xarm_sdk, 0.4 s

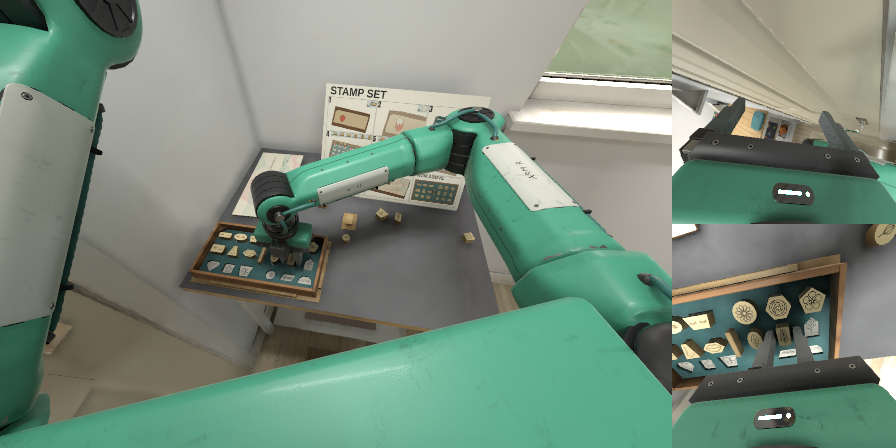R 433 27 36, 0 0 -100, -37 -93 0, 27. L 238 296 767, -39 76 -52, 68 -15 -72, 110. Base. Head -12 52. Camera 128 -16 543, 60 -13 -79, -21 -98 0
right.set_servo_cartesian([432.6, 27.0, 36.2, -179.8, 0.3, -21.6])
right.set_gripper_position(209)
left.set_servo_cartesian([237.6, 295.7, 767.0, -126.1, -27.1, 45.3])
left.set_gripper_position(850)
base.move(0.0, 0.0, 0.0)
head.move(-12.3, 52.0)

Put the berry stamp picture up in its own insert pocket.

right.set_servo_cartesian([433.5, 27.0, 40.5, -179.8, 0.3, -21.6])
right.set_gripper_position(247)
left.set_servo_cartesian([237.7, 295.7, 767.0, -126.2, -27.1, 45.3])
